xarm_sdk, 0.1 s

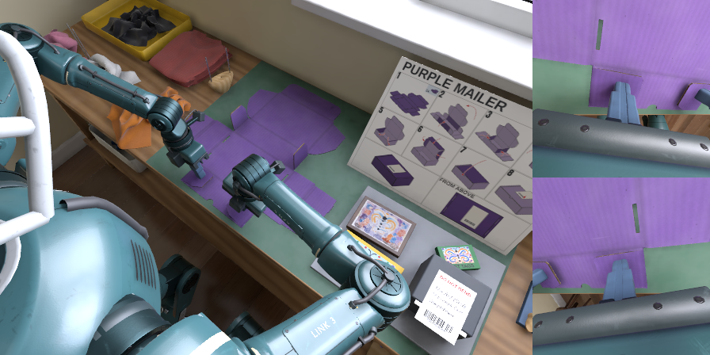R 379 16 744, 1 23 -97, 1 -97 -23, 0. L 377 173 747, 1 -22 -98, -2 -98 22, 0. Base. Camera 147 -280 1480, 38 35 -85, 63 -78 -4
right.set_servo_cartesian([378.7, 15.9, 744.0, -166.6, -0.8, 0.7])
right.set_gripper_position(0)
left.set_servo_cartesian([377.0, 172.8, 746.8, 167.6, -0.6, -0.9])
left.set_gripper_position(0)
base.move(0.0, 0.0, 0.0)

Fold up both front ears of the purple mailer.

right.set_servo_cartesian([377.6, 18.1, 736.2, -166.4, -0.6, 0.6])
left.set_servo_cartesian([377.8, 170.0, 734.7, 166.5, -0.6, -0.9])
base.move(0.0, 0.1, 0.0)
